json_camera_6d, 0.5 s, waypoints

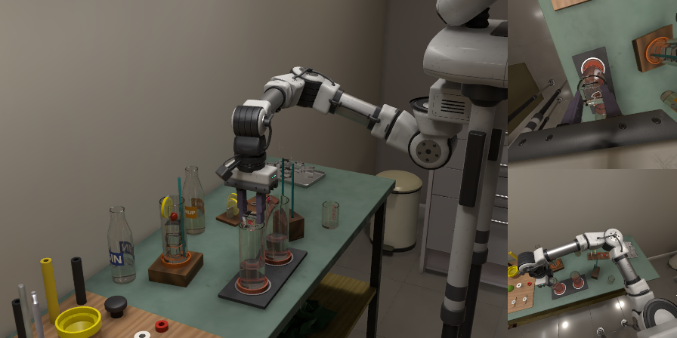R -5 106 1436, 2 93 38, -88 -16 44, 33. Base. Camera 1701, -1 -92 -39
{"arm": {"position": [-0.005, 0.106, 1.436], "rotation": [-0.470, 0.343, -0.813, -0.882, -0.160, 0.442], "gripper": 0.033}, "base": [0.000, 0.000, 0.000]}

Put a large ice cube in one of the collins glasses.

{"arm": {"position": [-0.005, 0.111, 1.439], "rotation": [-0.471, 0.341, -0.814, -0.882, -0.161, 0.443], "gripper": 0.048}, "base": [0.000, 0.000, 0.000]}
